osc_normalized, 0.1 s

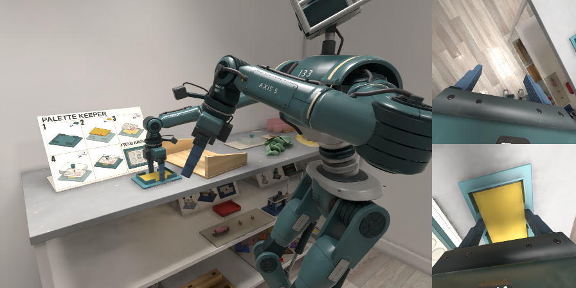R 591 -238 24, -2 -1 -100, -54 84 0, 86. L 449 257 245, 41 -9 -91, -21 -98 0, 90. Base. Camera 455 823 447, -10 -96 -27, -99 10 0

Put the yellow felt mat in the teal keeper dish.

[-0.001, -0.006, -0.001, 0.000, 0.000, 0.000, -0.79, 0.000, 0.000, 0.000, 0.000, 0.000, 0.000, -0.64, 0.000, 0.000, 0.000]
